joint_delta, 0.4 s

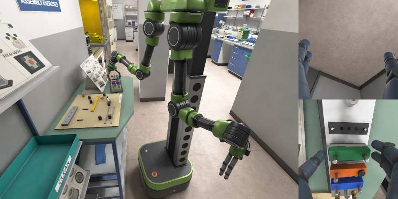R joints 55 10 104 28 -95 126, 372 -570 75, -12 -2 -99, -99 -10 13, 82, tips 0 -50 146, 12 49 147, -12 50 147. L joints 100 0 110 -44 -108 -94, -59 576 50, -4 6 -100, -95 -33 2, 126, tips 0 75 145, 12 -74 147, -12 -74 147. Torso joints 673. Base. Camera 447 871 649, -26 -82 -51, -96 29 2

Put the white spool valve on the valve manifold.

R500527547505435536501t500499500i500500500m500499500 B500500500
